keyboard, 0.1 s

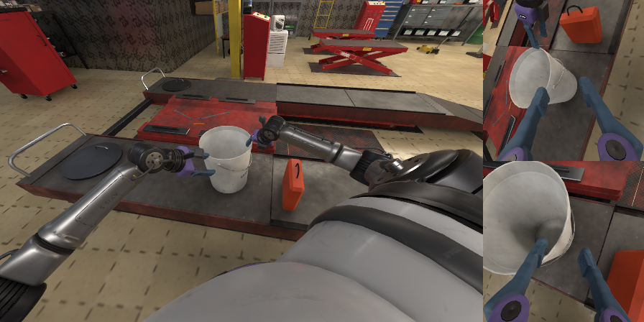R 65 511 593, -25 82 51, 95 32 -5, 53. L -123 425 390, 53 68 51, 39 34 -85, 52. Camera 862, 0 72 69, 100 0 0

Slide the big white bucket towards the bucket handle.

R> a4 f12 w9 x15
